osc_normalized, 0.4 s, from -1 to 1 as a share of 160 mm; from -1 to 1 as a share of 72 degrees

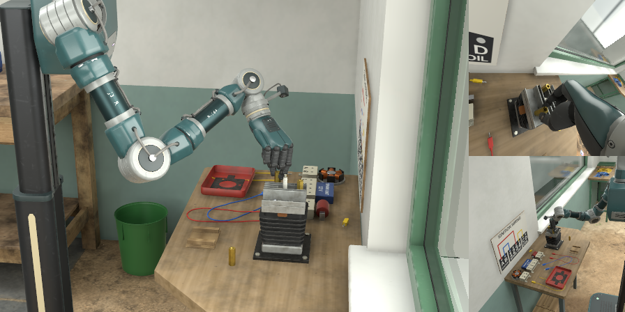R 521 -99 183, 0 1 -100, 64 -77 0, 2, tips 15 34 124, 17 58 125, 7 45 63, -10 43 56, -22 42 51. Base. Camera 475 -1678 829, -3 93 -36, 100 4 0

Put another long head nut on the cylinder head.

[0.011, -0.003, 0.008, -0.007, -0.004, 0.530, 0.88, -0.019, -0.083, 0.024, -0.010, 0.088, 0.027, 0.000, 0.000, 0.000, 0.000, 0.000, 0.000, 0.000, 0.000, 0.000, 0.000, 0.000, 0.000]
